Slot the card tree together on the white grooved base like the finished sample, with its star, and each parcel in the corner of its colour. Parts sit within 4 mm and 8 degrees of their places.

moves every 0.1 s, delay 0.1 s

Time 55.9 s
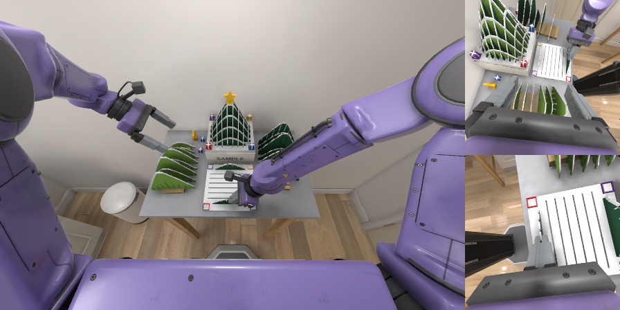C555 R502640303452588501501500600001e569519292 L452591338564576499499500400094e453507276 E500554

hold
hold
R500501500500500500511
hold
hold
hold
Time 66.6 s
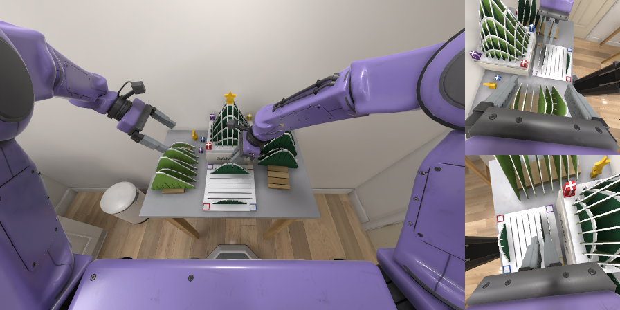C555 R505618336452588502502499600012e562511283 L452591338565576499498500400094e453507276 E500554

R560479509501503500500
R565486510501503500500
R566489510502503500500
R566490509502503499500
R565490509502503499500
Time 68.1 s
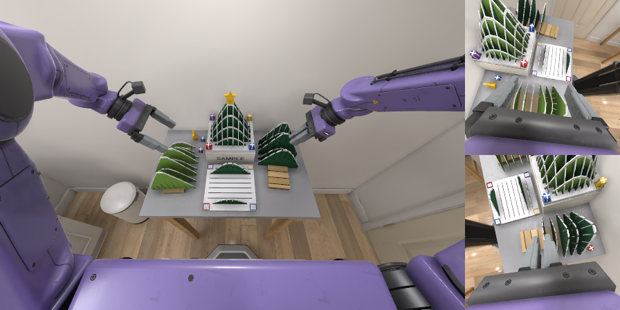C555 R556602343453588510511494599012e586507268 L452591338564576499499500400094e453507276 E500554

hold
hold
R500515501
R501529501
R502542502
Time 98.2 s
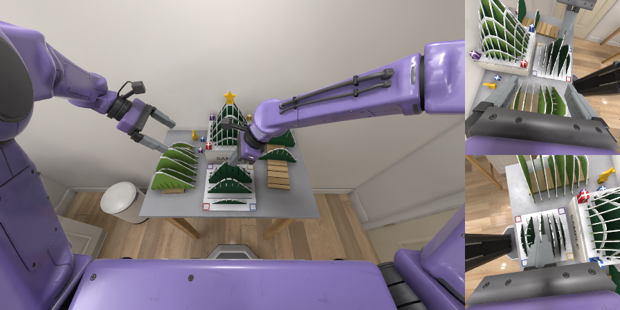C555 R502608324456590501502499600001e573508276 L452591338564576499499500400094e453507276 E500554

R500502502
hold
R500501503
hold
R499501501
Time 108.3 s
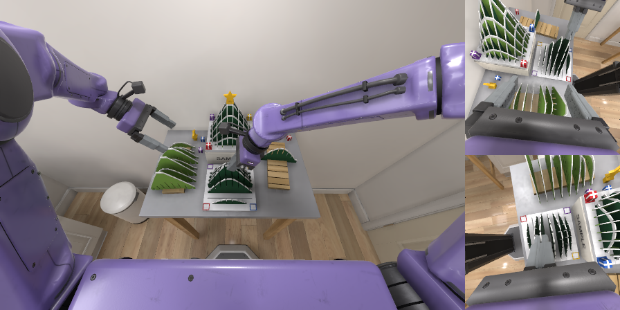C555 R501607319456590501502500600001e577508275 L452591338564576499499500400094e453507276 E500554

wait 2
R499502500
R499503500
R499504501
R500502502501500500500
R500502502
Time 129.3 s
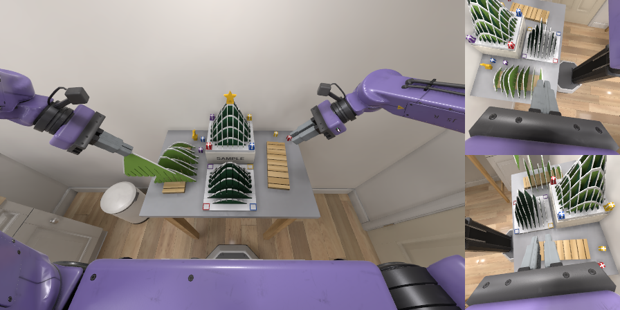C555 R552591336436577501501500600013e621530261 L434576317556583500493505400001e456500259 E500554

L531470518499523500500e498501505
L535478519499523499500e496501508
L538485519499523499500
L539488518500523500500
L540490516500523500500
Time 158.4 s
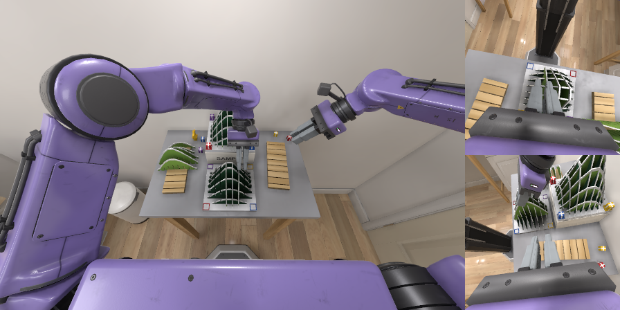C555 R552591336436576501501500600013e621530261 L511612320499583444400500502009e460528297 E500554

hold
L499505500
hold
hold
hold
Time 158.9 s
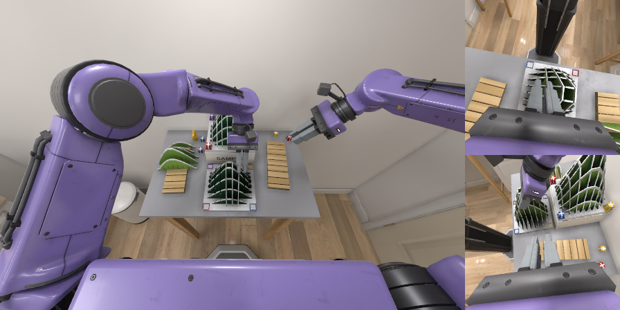C555 R552591336436576501501500600013e621530261 L511615320499583444400500501009e461529298 E500554

L499488500
L498475501500499500500
L493463502500495500500
L487463504500490500500
L478471507500485500500
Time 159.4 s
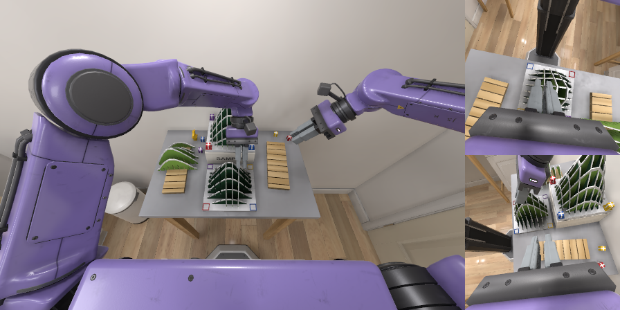C555 R552591336436576501501500600013e620530261 L509605320502583444400499496010e457523295 E500554

L471482510500481499504
L467493512500478499500
L466500513500476499500
L466504513501476500500
L467505513501477500500
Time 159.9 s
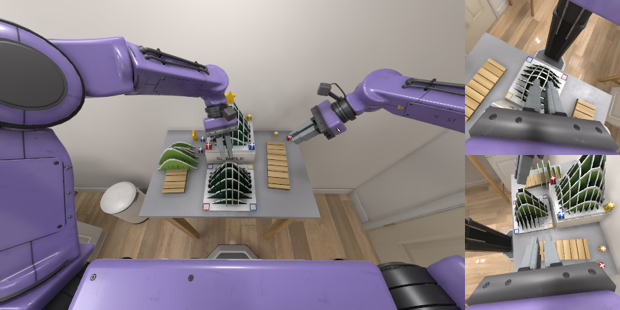C555 R552591336436576501501500600013e621530261 L496601325521583448407501464014e444517291 E500554

L467505513501477500500
L466505514501477500500
L465505514501477500500
L465505514501477500500
L466505514500477499500
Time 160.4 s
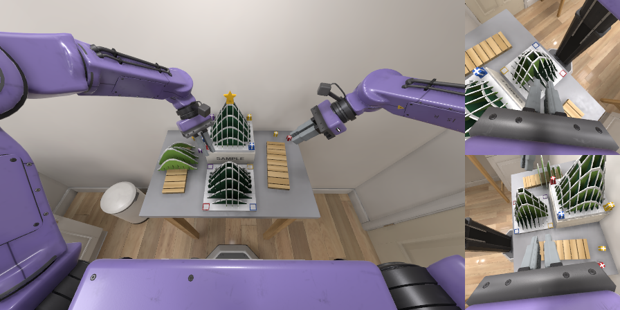C555 R552591336436576501501500600013e621530261 L481603332538583460425502434014e433514287 E500554

L466505514500477499500
L466505514501477499500
L465505514501477500500
L465505514501477500500
L465505514500477500500
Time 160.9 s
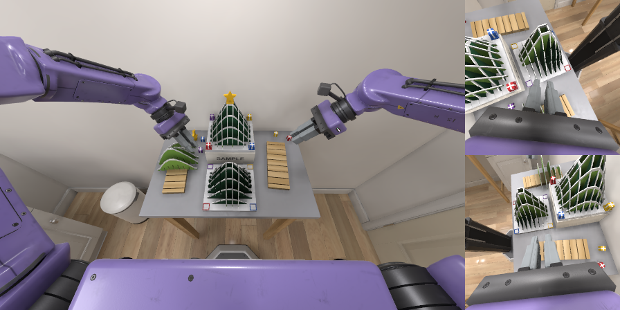C555 R552591336436576501501500600013e621530261 L466606338550583476452503412014e423513283 E500554

L465505515501476500500
L464505515501476500500
L464505515501476500500
L464504515501477500500
L467504513500480500500
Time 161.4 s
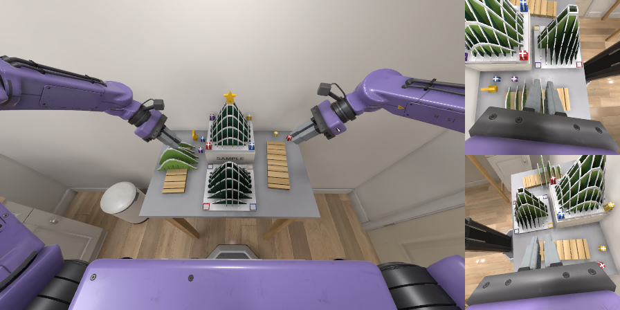C555 R552591336436576501501500600013e621530261 L452607344556583494483504401014e417513280 E500554

L472504511500483500500
L483502507500489500500
L492501504
hold
hold
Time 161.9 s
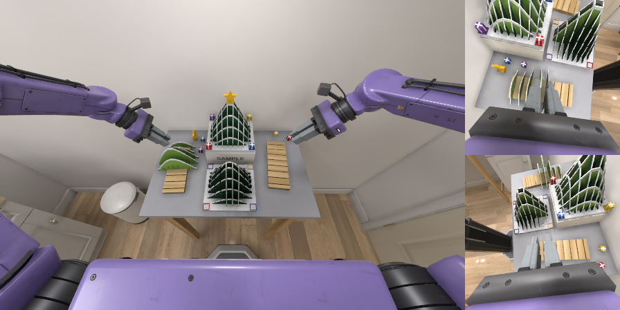C555 R552591336436577501501500600013e621530261 L442609348556583505503504400014e414513278 E500554

hold
hold
hold
L501510500
L501519500
L501525500
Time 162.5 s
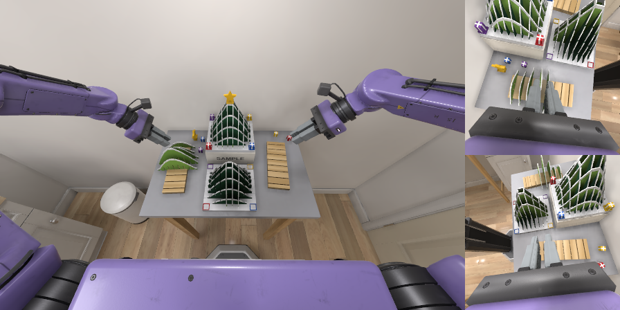C555 R552591336436576501501500600013e621530261 L443611348556583505503504400014e413514279 E500554

L500523501
L500519501
L500515501
L500509500
hold
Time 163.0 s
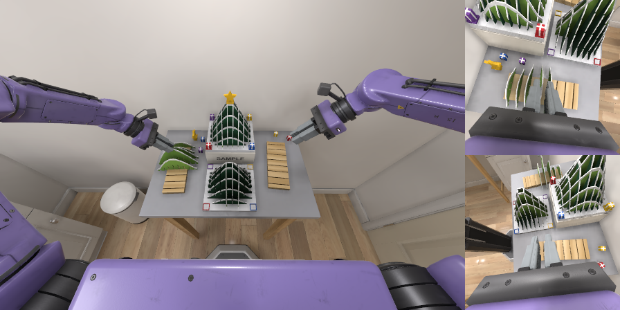C555 R552591336436577501501500600013e621530261 L443620348556583505503504400014e412518283 E500554

hold
hold
L500500500500500500487
hold
hold
hold
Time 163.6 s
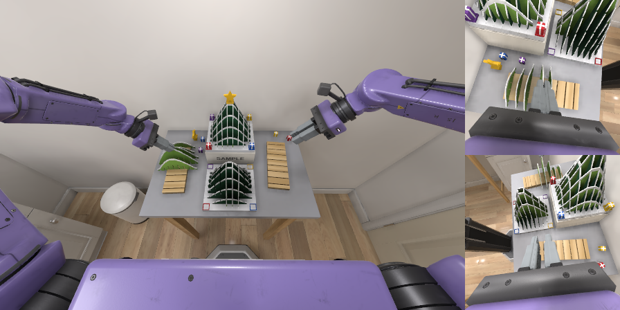C555 R552591336436577501501500600013e621530261 L443620348556583505503504400002e412518283 E500554

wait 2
L501489499
L501477498
L503464497500502500500
L505459495500504500500
L509457494500507500500
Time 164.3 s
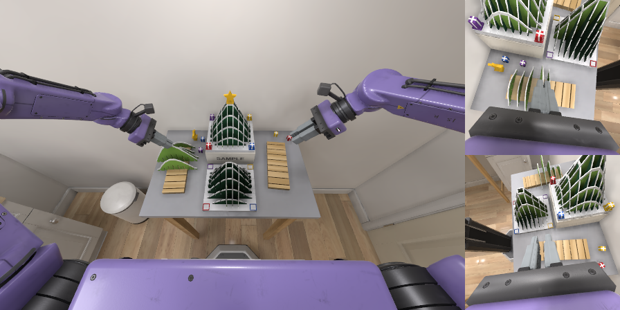C555 R552591336436576501501500600013e621530261 L444610347556583504501505400002e414513278 E500554

L512458492500511500500
L517460489499515500500
L521463487499519500500
L525467485499522500500
L526472485499523500500
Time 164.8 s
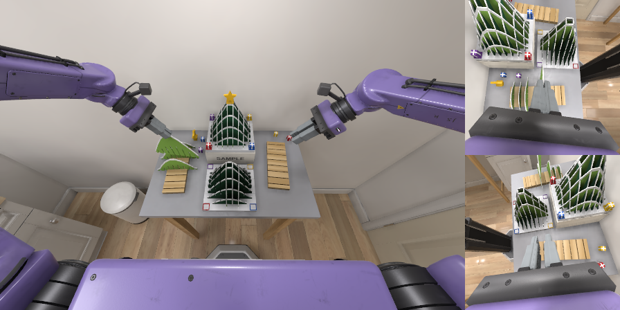C555 R552591336436577501501500600013e621530261 L451592343555583491478504402002e417508273 E500554

L526477485499523500500
L526481486499523500500
L525483486499523500500
L525484486499524500500
L525484486499523500500
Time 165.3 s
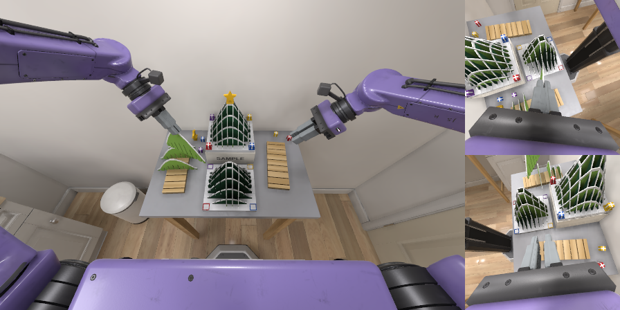C555 R552591336436577501501500600013e621530261 L462584336548583472446503416002e421508274 E500554

L525485486499523500500
L525485486500523500500
L524485486500523501500
L524484486500523501500
L524484486499523501500
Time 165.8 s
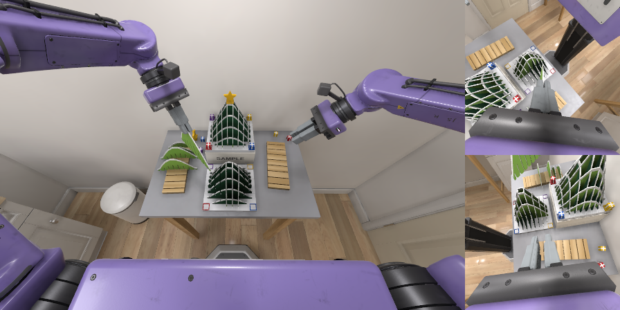C555 R552591336436577501501500600013e621530261 L473577330534584457420502440002e427508278 E500554

L525484487499523500500
L524485487499523500500
L524487488499523500500
L523489488499523500500
L523495488499523500500
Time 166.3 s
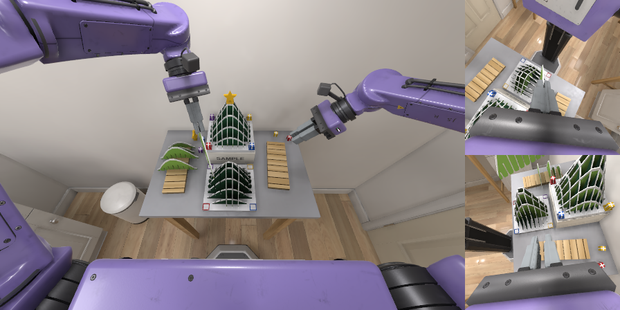C555 R552591336436577501501500600013e621530261 L484571324516583447404501472002e436509281 E500554

L523503488499523500500
L520519489499520501500
L517533492500516501500
L510537495500510500500
L504532498
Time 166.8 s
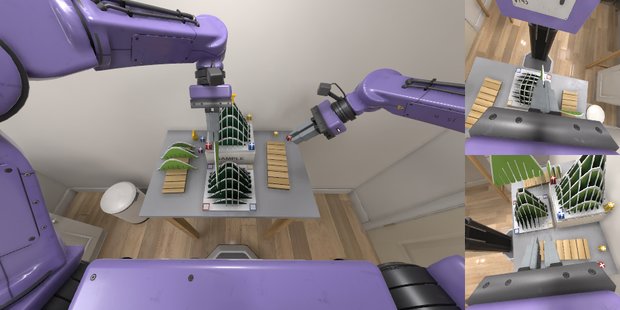C555 R552591336436577501501500600013e620530261 L491577320500583443400499499002e443511285 E500554

L500519500
hold
hold
hold
hold
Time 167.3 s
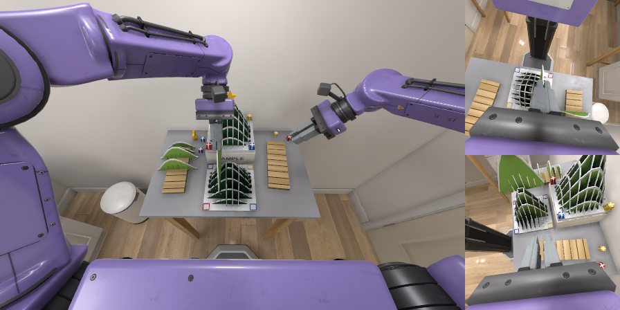C555 R552591336436577501501500600013e621530261 L492584320499583444400500501002e445513287 E500554

hold
hold
L499505499
L500512499500500501500
L500520499
L500525500
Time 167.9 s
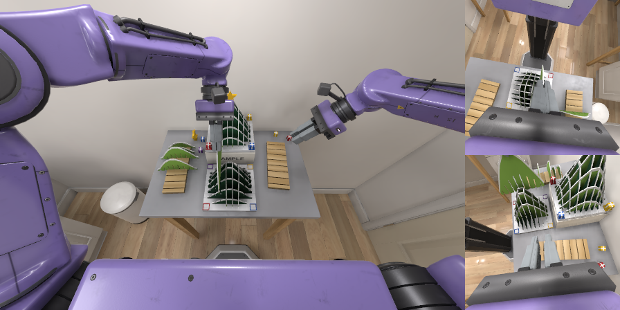C555 R552591336436577501501500600013e621530261 L492586320499583444400500501002e445514288 E500554

L500531500
L500535500
L500534500
L500530500
L499527500501500500500
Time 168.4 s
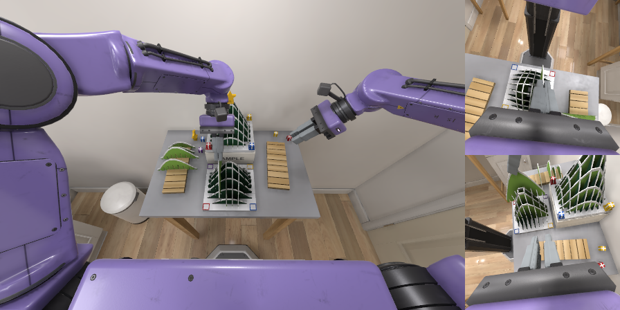C555 R552591336436577501501500600013e621530261 L492599320499582443400499501002e447518292 E500554

L499527500
L499524500
L500519500
L500511500
hold
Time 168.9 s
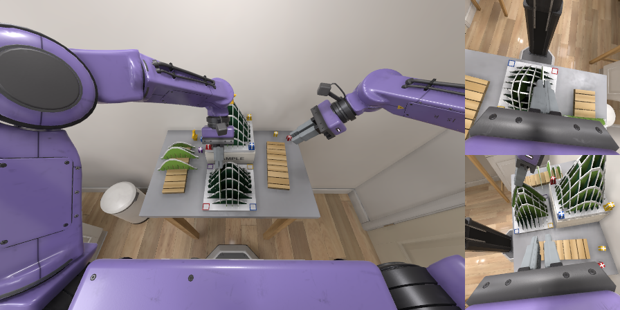C555 R552591336436576501501500600013e621530261 L492609320498583444400499501002e448521294 E500554

hold
hold
L500501500500500500510
L499501500500500500508
hold
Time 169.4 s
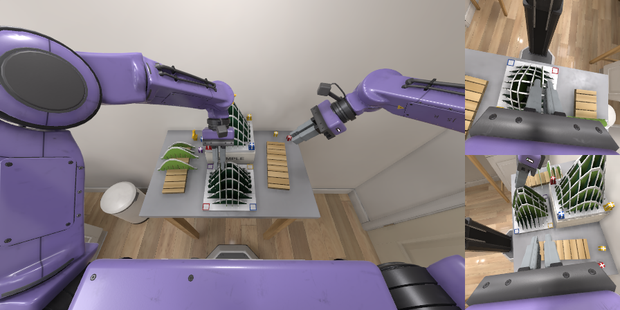C555 R552591336436576501501500600013e621530261 L492610320498583444400499502010e448521294 E500554

hold
L500498500
L500494500
L499489500
L498488500499500499500
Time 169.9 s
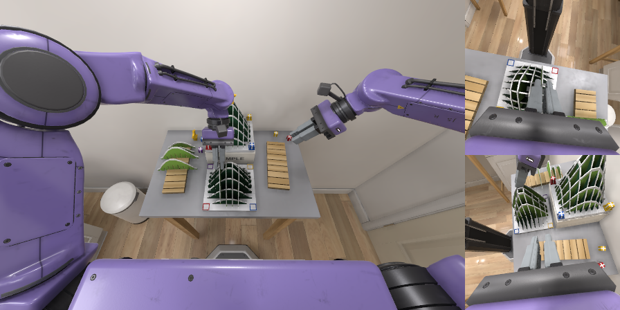C555 R552591336436576501501500600013e621530261 L492608320498583444400499501010e448520294 E500554

L496491499
L494496499
L493500500
L495507500
L498513500
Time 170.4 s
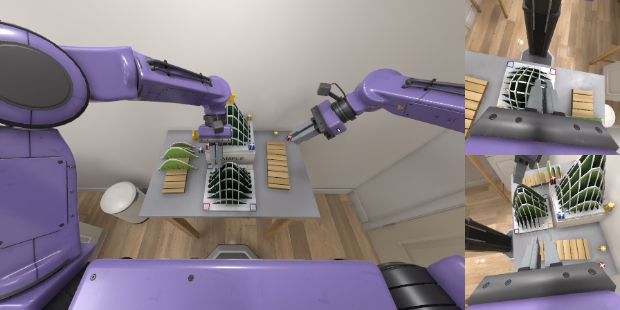C555 R552591336436576501501500600013e621530261 L489607320499582443400500501010e446519293 E500554

L499518500
L500519500
L500519500
L500516500
hold
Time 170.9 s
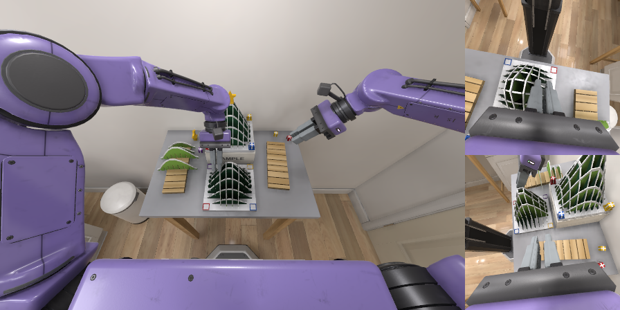C555 R552591336436577501501500600013e621530261 L489614320499582443400500501009e447522296 E500554

L500505500
hold
hold
L500489500
L498476500500499501500
L494466502500494500500
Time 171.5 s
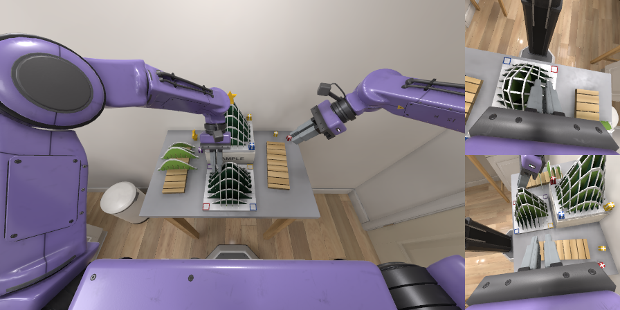C555 R552591336436576501501500600013e621530261 L489613320499582443400500501010e447521295 E500554

L489466504500488500500
L483475506500483500500
L480487508500480500504
L478498509500478500500
L478504510500477500500
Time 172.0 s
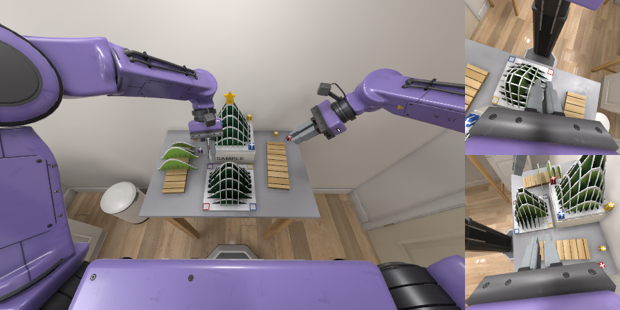C555 R552591336436576501501500600013e621530261 L484602322511583445402500480014e439516290 E500554

L478508510500477500500
L477509510500477500500
L477510510500477500500
L477510510500477500500
L478510511500477501500
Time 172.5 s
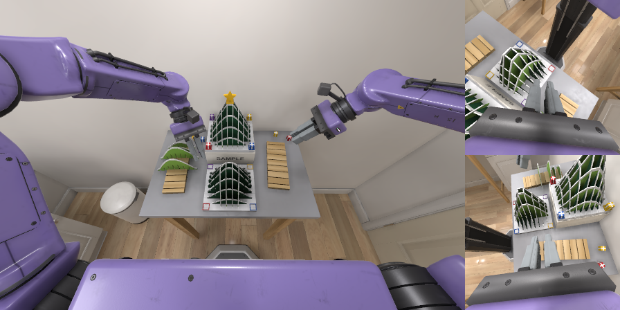C555 R552591336436576501501500600013e621530261 L474606327529582452415500448014e430515288 E500554

L478510511500477501500e480500495
L477509511500477500500e480500494
L477509511500478500500e481500493
L476509511500478500500
L477510511500477500500
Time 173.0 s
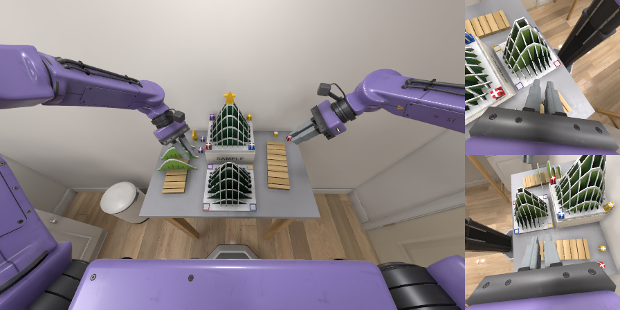C555 R552591336436576501501500600013e621530261 L464610332544582465438499421014e422515285 E500554

L477510511500477500500
L476510512501477500500
L476509512501478501500
L475510511500477501500
L476510511500477501500
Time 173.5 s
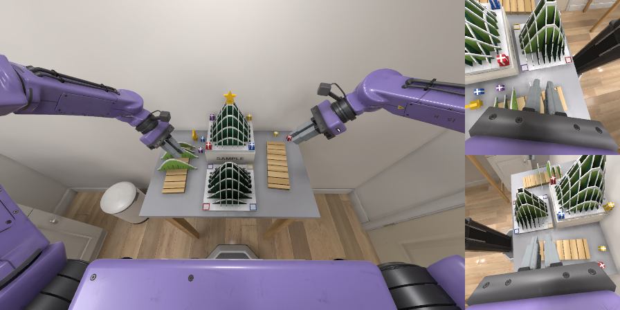C555 R552591336436576501501500600013e621530261 L453614337553583482469500405014e416515282 E500554

L476510512500477500500
L477508511501479500500
L479507510500482500500
L487505506500488500500
hold
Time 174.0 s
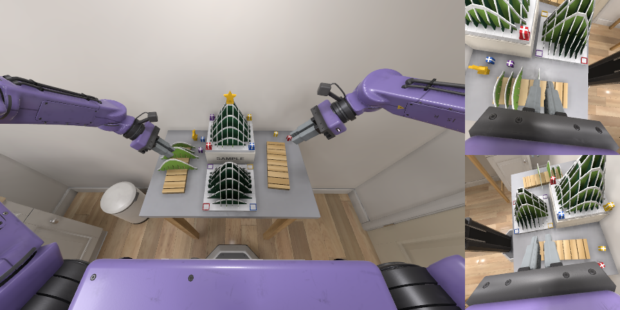C555 R552591336436576501501500600013e621530261 L443618342556583500500500400014e412516280 E500554

hold
L500500500
hold
hold
hold
L500509500
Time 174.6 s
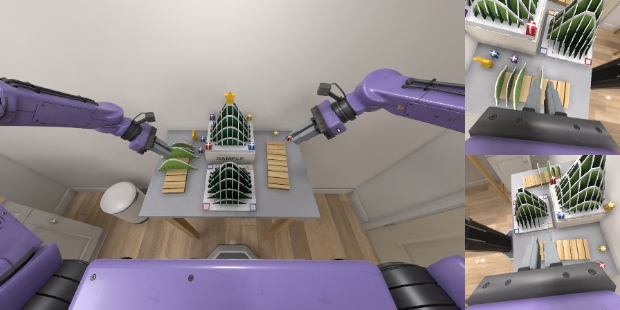C555 R552591336436577501501500600013e621530261 L443618342556583501503500400014e412516280 E500554

L501519500
L501524500
L500522500
L500518500
L500515499
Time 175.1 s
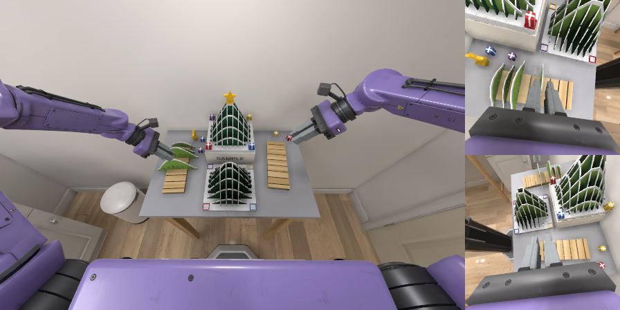C555 R552591336436577501501500600013e621530261 L443626342556583501503499400014e410520284 E500554

hold
L500504500
hold
L500500500500500500487
hold
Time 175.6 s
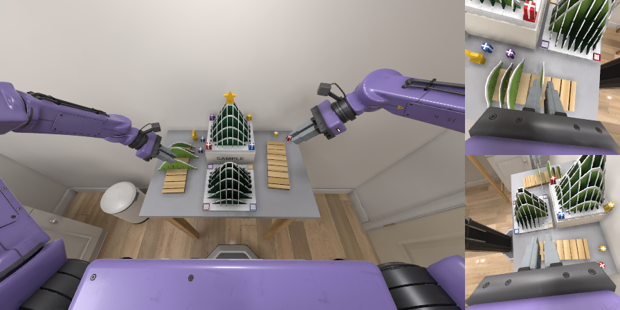C555 R552591336436576501501500600013e621530261 L443629342556583501503499400011e410521286 E500554

hold
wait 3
L500488500
L501476500
L503463499500502500500
L506458497500504500500
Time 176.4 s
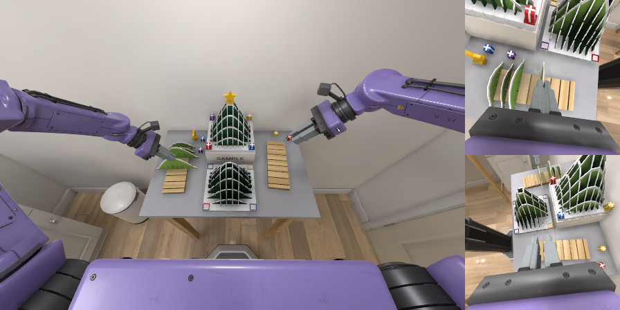C555 R552591336436577501501500600013e621530261 L443626342556583501503500400002e410519284 E500554

L510456496500507500500
L515457495500509500500
L523458493500514500500
L530459491500518500500
L535464489499522500500
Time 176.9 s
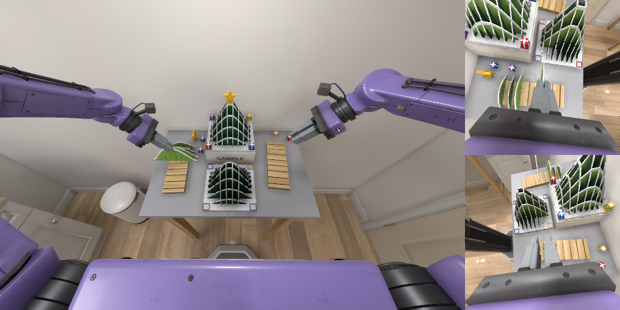C555 R552591336436577501501500600013e621530261 L449606340555583494490500401002e416510275 E500554

L537470488499524499500
L538476487499524499500
L538479488500524499500
L538480488500524500500
L537481488500524500500
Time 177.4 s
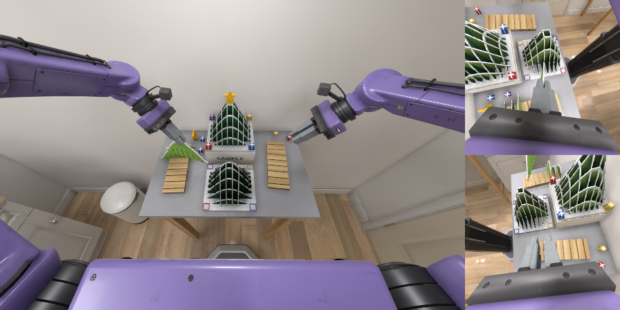C555 R552591336436577501501500600013e621530261 L465593335550583474455499411002e423509276 E500554

L537481487500524500500
L537481488500524499500
L536480488500524499500
L536481488499524499500
L536481488499524500500
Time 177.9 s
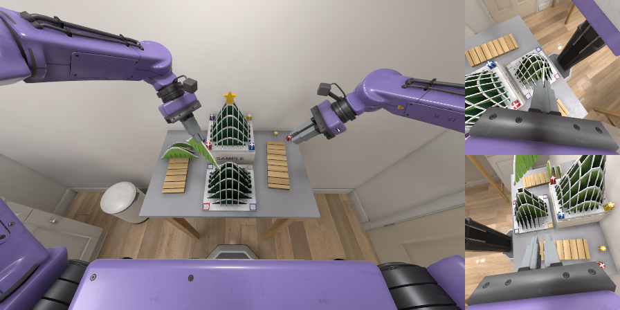C555 R552591336436577501501500600013e621530261 L481585329537583458426499433002e431509281 E500554

L536483489500524500500
L537485489500523500500
L536488489500523499500
L535493489500524499500
L535500490500524499500
